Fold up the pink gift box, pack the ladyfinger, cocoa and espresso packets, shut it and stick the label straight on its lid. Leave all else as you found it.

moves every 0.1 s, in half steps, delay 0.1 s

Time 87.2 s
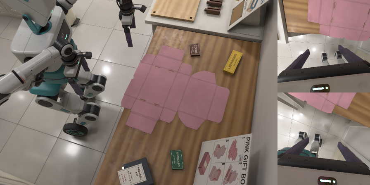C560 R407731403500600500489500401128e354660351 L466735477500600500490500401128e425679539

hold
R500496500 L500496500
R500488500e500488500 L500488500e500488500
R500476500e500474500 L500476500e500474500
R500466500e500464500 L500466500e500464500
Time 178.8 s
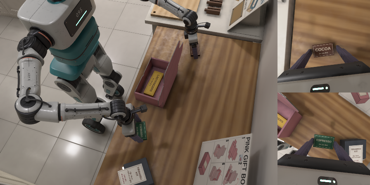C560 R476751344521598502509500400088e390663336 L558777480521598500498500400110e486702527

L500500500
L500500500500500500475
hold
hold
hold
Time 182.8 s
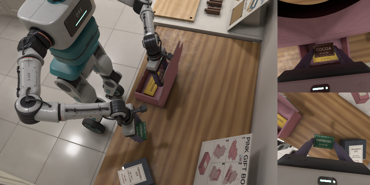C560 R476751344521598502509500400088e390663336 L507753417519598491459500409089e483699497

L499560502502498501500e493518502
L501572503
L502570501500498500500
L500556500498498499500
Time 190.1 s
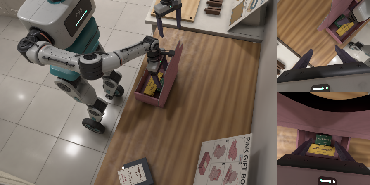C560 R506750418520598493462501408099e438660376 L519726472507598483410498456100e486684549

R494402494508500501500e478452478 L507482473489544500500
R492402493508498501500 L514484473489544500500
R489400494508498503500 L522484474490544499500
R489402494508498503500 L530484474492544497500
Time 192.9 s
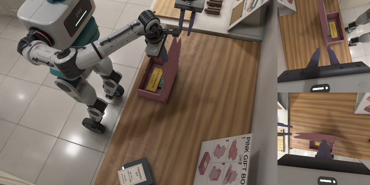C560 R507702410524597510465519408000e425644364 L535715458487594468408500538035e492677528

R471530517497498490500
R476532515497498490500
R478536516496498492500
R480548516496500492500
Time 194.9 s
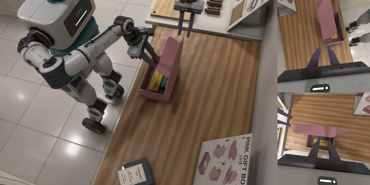C560 R497706413535593506469518407034e419642358 L534718457488594468407501538035e492679529

R504478457495464509500e491504490
R496494444492452504500e484516478
R491504440490448503500
R489506441489446502500
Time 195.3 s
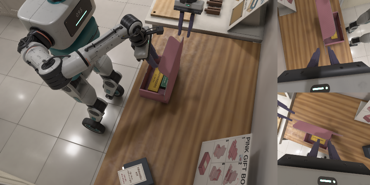C560 R497702403526596512498513401034e416645354 L534718457488594468408501538035e492679529

R491506442489446500500
R491504440489448500500
R491508440489448502500
R493510440489446502500e494510492
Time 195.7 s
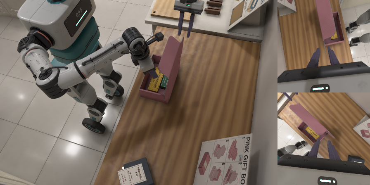C560 R495703390520597514537505407034e414649351 L534718457488594468408501538035e492679529

R498518444492446499500e494512492
R503524450498448495500
R508534454503448492500
R512540460508448488500
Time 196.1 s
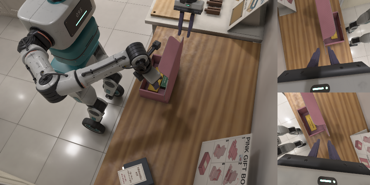C560 R495708378515597518572501430034e413654348 L534718457488594468408501538035e492679529

R515546463511450487500
R514546465510454489500
R509528480505470491500
R502508494501490496500
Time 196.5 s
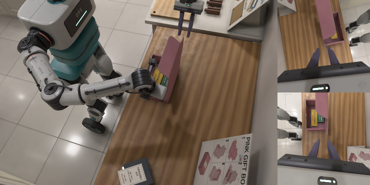C560 R498718370514594531592499460034e413663347 L535718457488594468407501538035e492679529

hold
R500500500
R504504501 L499504502
R512516515498498499500 L501526509499498497500
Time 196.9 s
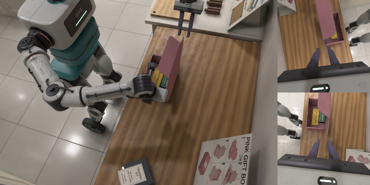C560 R498718370515594531592498461034e414663347 L534718457488594468408501538035e492679529

R522532529498494499500e520506515 L502548518499494497500
R526540534499494497500 L501558522499492497500
R528538535499496497500 L500554519499492497500
R527538533499496497500 L498532512
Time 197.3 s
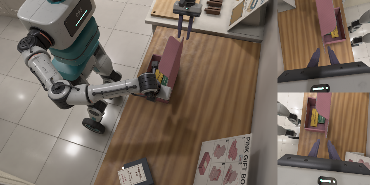C560 R503725376515594531594497465034e419666351 L535728461492594467406504534035e490686536

R524536529499494497500
R515522518
L500500500
R500498500 L500500500
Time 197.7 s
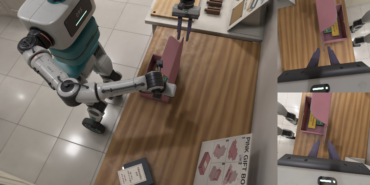C560 R507731381514594531595496468034e422668354 L535730462492594467406504533035e489686537

hold
R500500500501500498466 L500500500500500500466
hold
hold
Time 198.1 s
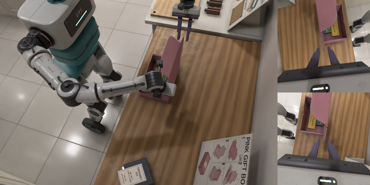C560 R507731381515594531595495468034e422668353 L535730462492594467406504533035e489686537

hold
hold
hold
hold
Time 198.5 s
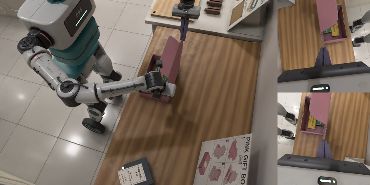C560 R507731381515594531595496468002e422668353 L534730462492594467406504533002e489686537

hold
hold
R503500499500500500500
hold
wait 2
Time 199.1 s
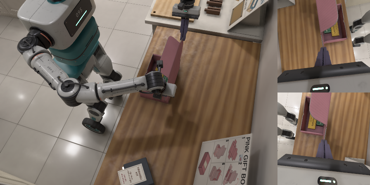C560 R507731381515594531595496468002e422668354 L534730462492594467406504533002e489686537

R495500502500516500500 L493500502498484499500
R488500504501532498500 L486502504498468499500
R483500507501536498500e464486470 L482502504498464499500
R482500509502536501500e468486476 L482502502497464501500e490502535
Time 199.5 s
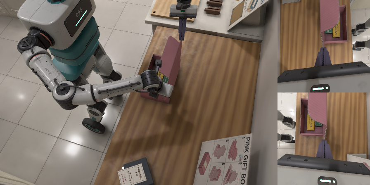C560 R505731382521594528587495451002e416667349 L532731463500594465401505514002e487689543

R485500512502536501500e471494479 L483502500499464502500
R485500512502536501500e476494483 L483502500499464502500
R487502512504536501500e482488490 L482502498499464502500
R487500512502536501500 L482500498499464502500
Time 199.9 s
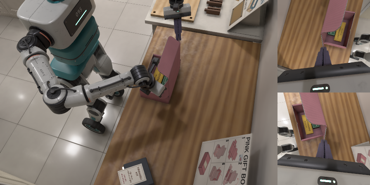C560 R501731385529593522570496428002e411665345 L528731463509593465401505486002e485689549

R488500515502536501500 L482500496499464502500
R490500516502536501500 L482502496499464502500
R490500516502536501500 L483502494497464501500
R492500516502536501500 L484502492499466502500
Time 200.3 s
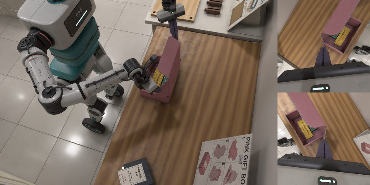C560 R499731388535593514547496412002e409662344 L524731462519593467409504459002e484690550

R492500516504536501500 L484500490499466502500
R494500517504536501500 L484500490499464502500
R496500518502536501500e511482510 L484502490497464501500
R496500518502534501500e516482514 L485502488497464501500
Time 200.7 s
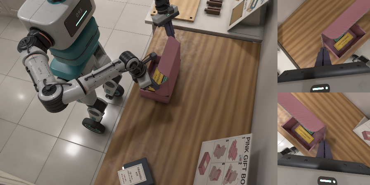C560 R498731392538592506521497402002e411660346 L521731459527592473423503436002e485691548

R496500518502536501500e518488515 L486500487497464501500
R498500518502536501500e523490519 L488500485497466501500
R500502519503536499500e521490518 L490502486497466501500
R499502521503534497500 L488502485496464499500
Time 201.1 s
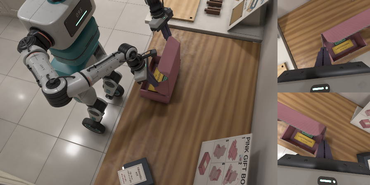C560 R497731396538592496493498400002e416657350 L518731456533592479444502417002e487692541

R495504520500532494500 L486504487496466494500
R491506520500530489500 L482508490493470491500
R486512521498528482500 L477514494491474484500
R481518519496524475500 L473518497489478477500
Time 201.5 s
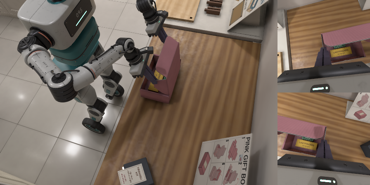C560 R496733400545588485469499405002e420657353 L514733454545588484466501406002e487695537

R478524516495514471500 L472524501488486473500
R475526510492506470500 L473528505487494470500
R476530509490502469500e513530506 L475530506488498468500
R478532509490502469500e519536511 L478532509488498468500
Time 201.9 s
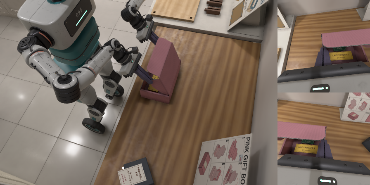C560 R490738403564573476463502407002e422662354 L508738455566573480472498404002e483703540

R478532507490500469500 L480532508488500468500
R481532506491500471500 L481532506489500471500
R490520505495500483500 L488520504493500483500
R497506503499500496500
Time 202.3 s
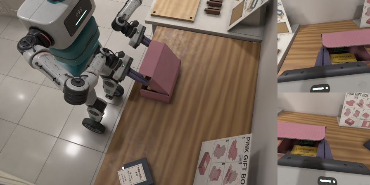C560 R487744404578556472464503407002e425673357 L504744456579555475472497404002e478710543

hold
hold
R500500500500500500540
R500500500500500500540
R500500500500500500540
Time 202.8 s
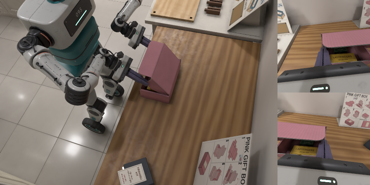C560 R487744404578556472464503407002e425673357 L504744456579556475472497404002e478710543

R500500500500500500539
L500502500500500500500
hold
hold
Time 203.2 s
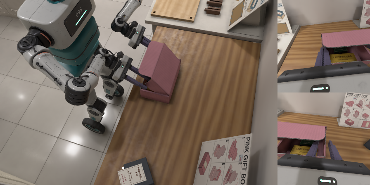C560 R486744404578556472464503407042e425673357 L504744456579556475471497404002e478710543

hold
hold
hold
R497504501
R486522504
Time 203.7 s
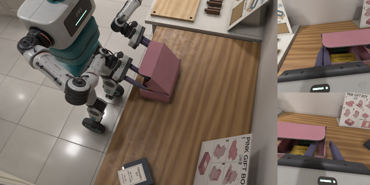C560 R486745404578556472464503407051e425673357 L504744456579556475471497404002e478710543

R474536502501500504500e503516503
R467520472501494522500e471470469 Le506496496
R465496441501486540500e427422435
R473476438500480549500e413400438
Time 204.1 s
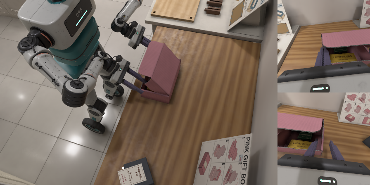C560 R480749398569568475468498405051e418667350 L504744456579556475471497404002e479709543

R484462450496474547500e424398463
R498450470492468546500e448404491
R510442482489464543500
R513438494488460536500
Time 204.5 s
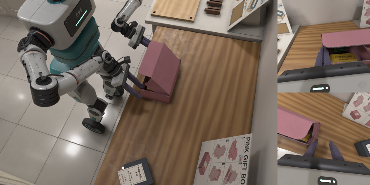C560 R478738390547587485495485401051e406647347 L504744456579555475471497404002e479710543

R510438501487456531500
R507440511484452526500
R506440519485448520500
R509444529485448518500
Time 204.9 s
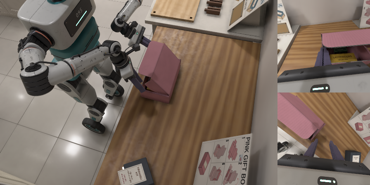C560 R480724392534593489534477409051e406638350 L504744456579556475471497404002e479710543

R515452537485448518500e527476533
R526470553490450518500e547486542
R535488569493454519500e561502549
R542500580497454520500e572512561
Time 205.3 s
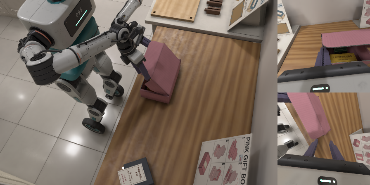C560 R486717404524597493568478430051e416636359 L504744456579556475472497404002e479709543

R546504588498454518500e575518571
R547504590498454518500e576526579
R544506585498456518500e570530586
R532520566498468512500
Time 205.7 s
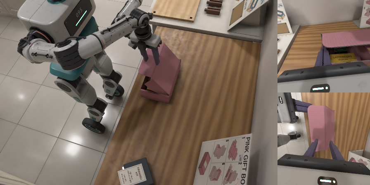C560 R496718424509600497591490459051e432641377 L504744456579556475472497404002e479709543

R519534543500480506500
R509540518499490502500
R501536504
R498520499
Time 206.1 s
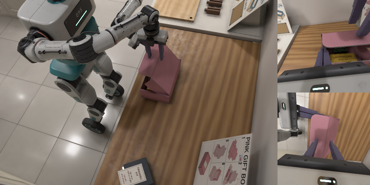C560 R498725430506600497594493468051e437647383 L504744456579556475471497404002e479709543

R501508498
hold
hold
L500500500499500502516
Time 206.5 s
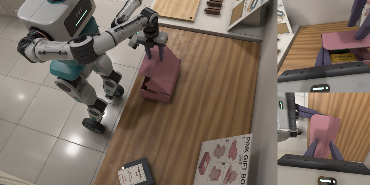C560 R498726430506600498594493467051e437647383 L504744456579555475471497404002e479709543

R501500498
hold
hold
hold
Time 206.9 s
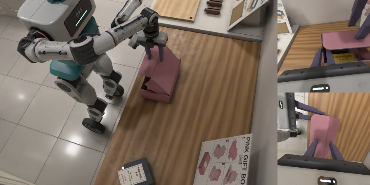C560 R498726429506600498594493467051e437647383 L504744456579556475471497404018e479709543

hold
L498502499
L488520504
L478536514503500503500
L490522541513506517500
L509500567521514531500
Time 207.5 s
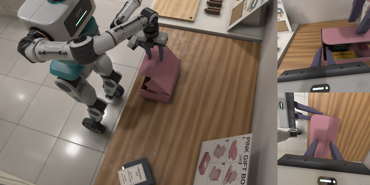C560 R498726429507600498594493467051e437647383 L501749459577559475471498404018e478709547

L523488563525524532500
L529486544526532530500
L540488518522540522500
L549490500518548517500
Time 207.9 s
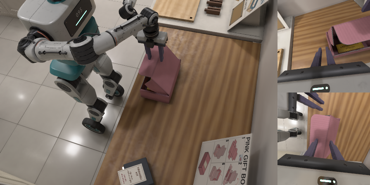C560 R498726429507600498594493467051e437647383 L507747471556579475451507413018e477693563

L551490492516552514500
L551490492515552512500
L552490491515552512500e515472486
L551492486515552512500e526476469
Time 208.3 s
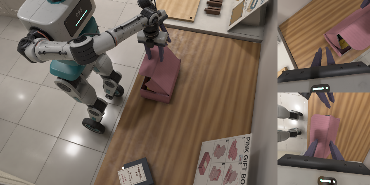C560 R498726429507600497594493467051e437647383 L519745469536587467421510439018e478685564

L543494475515554512500
L533500465515552512500
L525504452508544507500
L517508438499538504500
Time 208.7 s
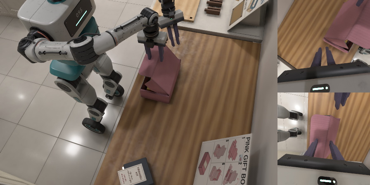C560 R498726429507600497594493467051e437647383 L528744463514593466403506475018e486684551

L510512421497534503500
L507516407497534503500
L505516400495534502500
L505518400495532502500
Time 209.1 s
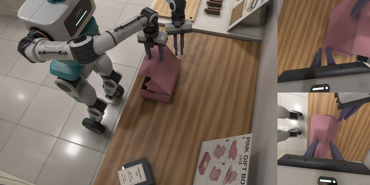C560 R498726429507600498594493467051e437647383 L530746444501593462400502503018e490687531

L507518401495532502500
L506518405496532501500
L500528426496526499500
L498540451498516499500
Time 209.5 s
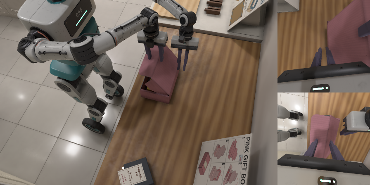C560 R498726429506600498594493467051e437647383 L530751423488591460404500527018e489688504

L495552479498508499500
L491556497
L487540506e500518523
L483516507
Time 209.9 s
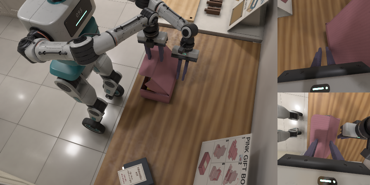C560 R498726429506600498594493467051e437647383 L528762419486591460406500533018e487692501

L487504506
hold
hold
hold
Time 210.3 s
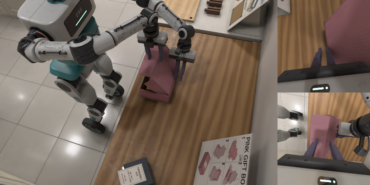C560 R498726429506600498594493467051e437647383 L527762420487591460405501533018e487693504

R496518499
R492536499
R489546500
R490546499499498497500e500508494
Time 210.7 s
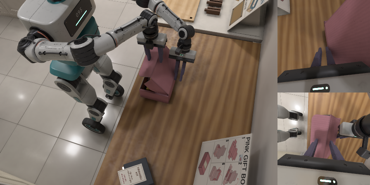C560 R497731430506600498594493467051e438650382 L527762420487590460405500532018e487693504

R494544498496500488500
R496540499492500480500
R498538499492500480500
R501534498495500483500
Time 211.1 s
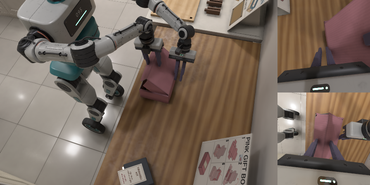C560 R495739430516599495593483468052e437649381 L527762420487590460405501532018e487693504

R501530498494500485500
R501526498494500487500
R499526497493500485500
R496528499492500480497
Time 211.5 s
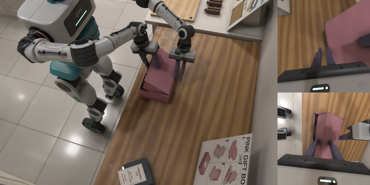C560 R494745430526596491591473469052e437648381 L527762420487590460405501532018e487693504

R494526500491500476508e502484520
R491526501493500478500
R489526502498500499500
R487526502505500521510
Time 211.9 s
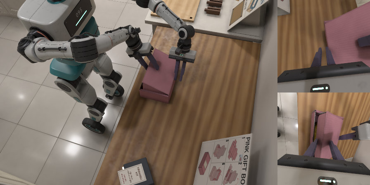C560 R493750431541590486586457471051e438647385 L527762420487590460405500532018e487693504

R490524503510500531497
R492522504512500534490
R493520502513500536500
R495518502513500536500
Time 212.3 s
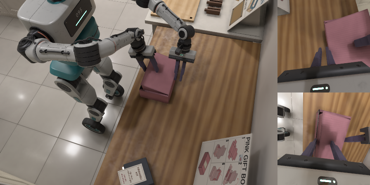C560 R491755431519598493593479469059e439655382 L526763420486591460405500533018e487693504

R495518502512500534500
R496520501510500531500e512540515
R497518501509500522500
R499514502504500512500
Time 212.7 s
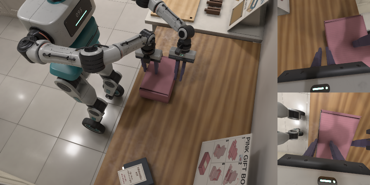C560 R490758431497600501595503468051e441663384 L526763420486591460405500533018e487693504

R499508502
hold
R499506502502500501500
hold
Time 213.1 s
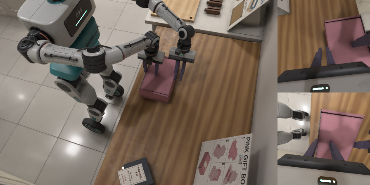C560 R490759431494600501595506468051e442664384 L526763420486591460405500533018e487693504

R499500502501500503475 L501498498
R498474499 L510482495
R499446496501500498500 L520462492
R500444475494502487500 L515448493
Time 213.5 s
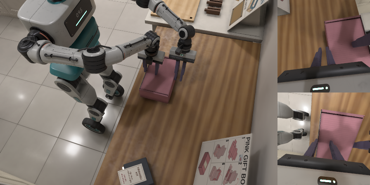C560 R490755431493600502595507468043e441661383 L528760419486591460405500533018e488691501

R500460451485504476500 L504446499
R502476433478506465500e467432467 L502450513500498500500
R502486422476506460500e465432473 L503458528
R500486420476506460500 L504468544
